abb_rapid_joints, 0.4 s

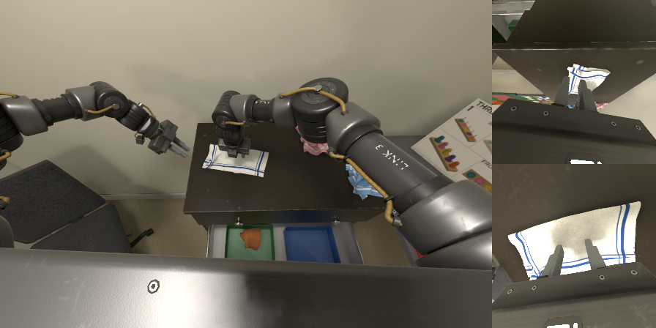R joints 81 -15 -113 58 -66 -11 -6, 572 59 426, 26 -3 -97, -15 -99 -1, 41. L joints 80 47 -101 87 -49 22 31, 539 253 476, -3 -57 -82, 98 -18 8, 18. Torso joints 933. Base. Camera 120 3 1052, 54 2 -84, 4 -100 0
T_ROB_R: MoveAbsJ [81.5,-14.9,-113.2,57.8,-65.7,-10.9,-6.2], vmax, fine, tool0;
T_ROB_R: g_MoveTo 41.2;
T_ROB_L: MoveAbsJ [79.6,47.0,-101.4,86.5,-49.2,22.2,30.8], vmax, fine, tool0;
T_ROB_L: g_MoveTo 17.7;
Set_torso [932.9];
Set_base [0.0,0.0,0.0];

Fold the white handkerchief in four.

T_ROB_R: MoveAbsJ [80.0,-16.1,-114.1,55.1,-64.5,-10.9,-7.4], vmax, fine, tool0;
Set_base [0.2,0.0,0.0];
